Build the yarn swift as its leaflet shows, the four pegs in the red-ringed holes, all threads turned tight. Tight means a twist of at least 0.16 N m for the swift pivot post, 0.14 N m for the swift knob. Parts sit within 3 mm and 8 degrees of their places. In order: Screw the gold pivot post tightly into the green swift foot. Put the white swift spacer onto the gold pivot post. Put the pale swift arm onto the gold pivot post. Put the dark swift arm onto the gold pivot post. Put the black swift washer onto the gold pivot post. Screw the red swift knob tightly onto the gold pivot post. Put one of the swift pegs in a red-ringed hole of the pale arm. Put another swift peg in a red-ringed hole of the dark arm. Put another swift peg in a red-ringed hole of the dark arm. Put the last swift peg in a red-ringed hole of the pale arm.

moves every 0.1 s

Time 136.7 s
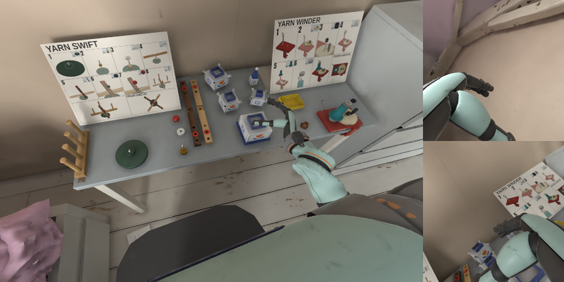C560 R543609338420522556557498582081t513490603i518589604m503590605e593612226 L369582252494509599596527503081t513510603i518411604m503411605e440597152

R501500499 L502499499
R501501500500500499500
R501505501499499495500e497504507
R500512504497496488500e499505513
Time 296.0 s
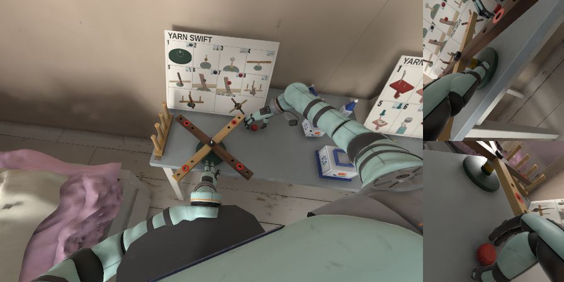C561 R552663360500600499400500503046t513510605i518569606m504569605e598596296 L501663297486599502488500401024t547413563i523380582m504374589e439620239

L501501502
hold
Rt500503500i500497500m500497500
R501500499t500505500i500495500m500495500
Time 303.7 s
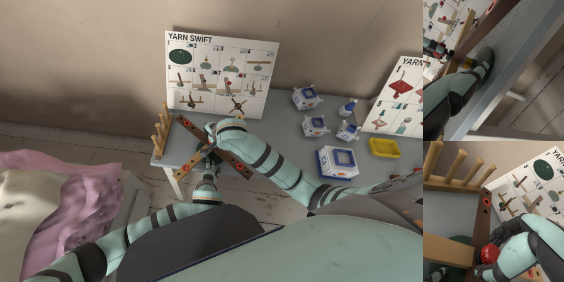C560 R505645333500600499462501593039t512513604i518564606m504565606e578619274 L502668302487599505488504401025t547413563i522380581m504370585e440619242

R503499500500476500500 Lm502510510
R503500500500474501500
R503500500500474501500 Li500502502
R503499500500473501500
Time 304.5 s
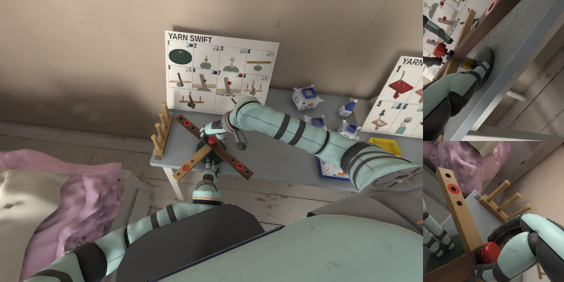C561 R506645333501600500402501517038t512514604i518564606m503564605e595599296 L502668302487599505488504401025t547413563i522380582m504371585e440619242

R503498502499447501500e478482535 Li501500500
R501498502499446501500
R501498502499445501500
R501498501499445500500
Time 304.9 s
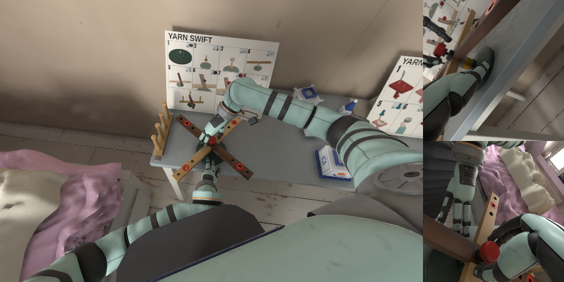C561 R507645333500600500420500440038t512514604i518564606m503564605e585592309 L502668302487599505488504401025t547413563i523380582m504371585e440619241

R500498501500446500500 Lm502511510
R500499501500446500500
R500499500500446499500 Li499500500
R500499500500446499500 Li500499500m502511511
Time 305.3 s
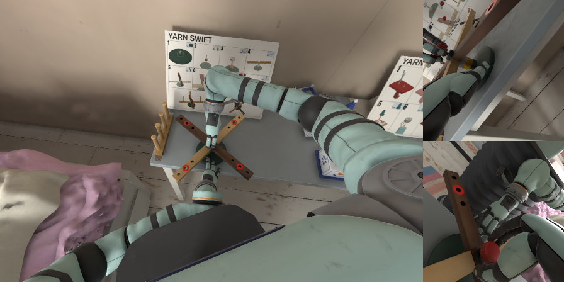C561 R507645334499600500491500400038t512514604i518564606m503564605e567587318 L502668302487599505488504401025t547413563i523380582m504371585e440619241

R501499500500450499500t500501500i500498500m500499500 Lm502512511
R501498500500460499500t501507499i500494499m500497499 Li500499499
R501499500500473499500t500501500i500498500m500499500 Li500501500m502511511
R501500500500487500500t500508499i500495499m500497499 Li500500499m502512512
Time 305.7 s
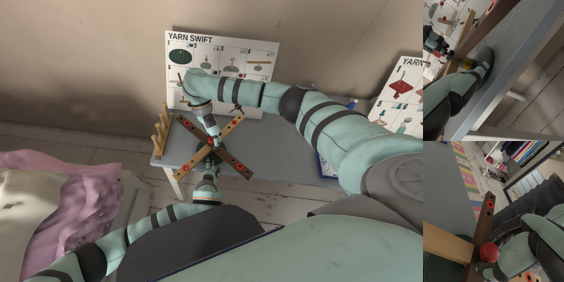C561 R507644334500600499546500411033t513517604i518561605m503563605e557584321 L502668302487599505488504401025t547413563i522379581m504371585e440619241

R501499500t500499500i500501500m501500500 Li500500499
Li500500501m502512512
Rt500502500i500501500m500496500
Li500501501
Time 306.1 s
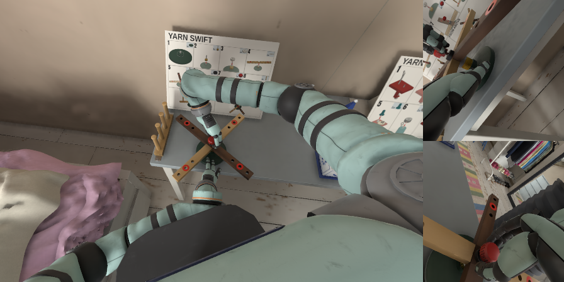C561 R507644334500600500552500415032t513517604i518561605m504562605e556583322 L502668302487599505488504401026t547413563i522379581m504371585e440619241

Rm500496500 Li500500499
Rt500503500m500501500 Li500501500m502512511
Li500499499
Rt500500501
Rt500504499i500496499m500496499
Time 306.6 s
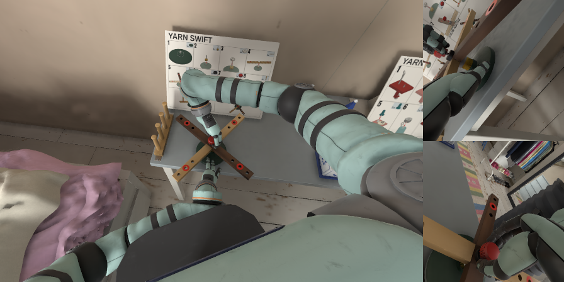C561 R507644334500600500552500414027t513522604i518561605m504561605e556583322 L502668302487599505488504401025t547413563i522379581m504371585e440619241

Rt501512497i500491498m500494499 Li500499499
Rt502519494i499487497m500492498 Li500499497
Li500499498
R501500499500504500500i499488497m500492498
R501500499501515500500t500513496i500491498m500494498 Li500501500
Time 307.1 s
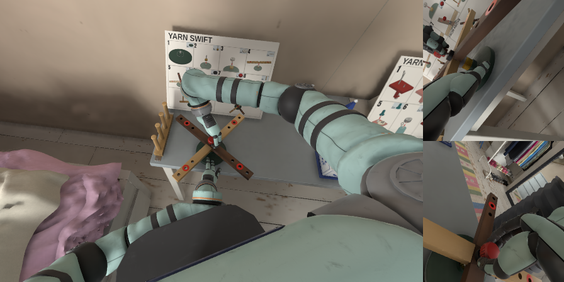C561 R507644334500600500547500411023t514524604i517559605m503559605e556584321 L502668302487599505488504401025t547413563i522379582m504371585e440619241

R502499499501528500500t500512496e507507496 Li500500499
R502500499500542500500t500514496i500490498m501493498
R502500499500551501500 Lm502512511
R502500499500553501500t501516495 Li501499498
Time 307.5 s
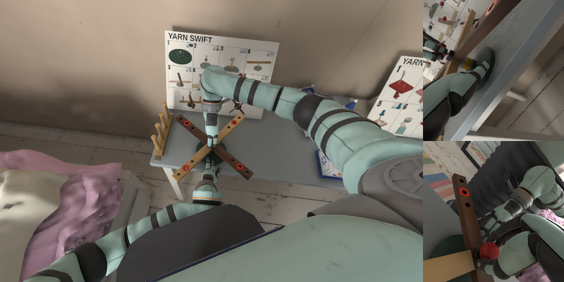C561 R507644334501600500481501402023t513523604i518558605m504559605e567587318 L502668302487599505488504401025t547413563i522380582m503371586e440619241

R501500499500553501500t501518494i499489497
R501500499500553501500m500492498 Li501499498
R501500499500554501500 Li501499497
R501500500500554501500 Li501499497
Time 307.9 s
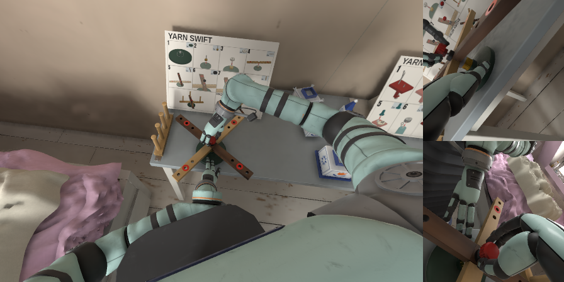C561 R507644333501600500415501448023t513523604i518558605m504559605e585592310 L502668302487599505488504401025t547413563i522380582m503371586e440619241

R501500500500553501500e525513475 Li501499497m502511511
R501501500500553501500 Li501499497
R500501500500553500500e511517474 Li501499496
R500500500501553500500 Li501498495m502512512
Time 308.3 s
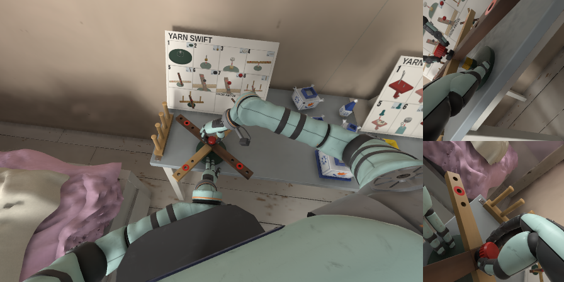C560 R507644333501600499401501517023t513523604i518558605m504559605e595598297 L502668302487599505488504401026t547413563i523379581m504371585e440619242

R500501500501554500500e486535467
R500501501501554500500 Li499501502m502512512
R501500501501550500500 Li499500501m502513512
R501500501501540500500 Li499500502
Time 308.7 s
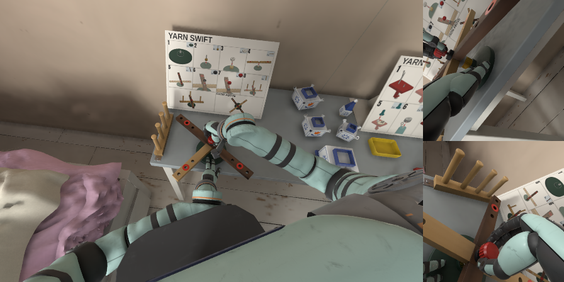C561 R506644333499600499444500583023t513523604i518558605m504558605e587613282 L502668302487599505488504401026t547413563i523379579m504370585e440619242

R502500501501527499500t500511497i499494499m500496499 Li500501502
Rt500502500i500499500m500499500
Rt500499500i500501500m500501500
Ri500501500m500502500
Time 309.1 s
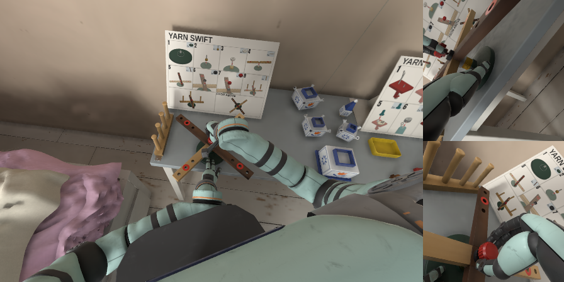C561 R506644333500600500465500594026t514521604i518559605m504559606e580618276 L502668302487599505488504401025t547413563i522379581m504371585e440619242

Rt499499500i500502500m500503500
Rt499498500i500503500m500503500
Rt498494500i500506500m500504500
Rt499493500i500504500
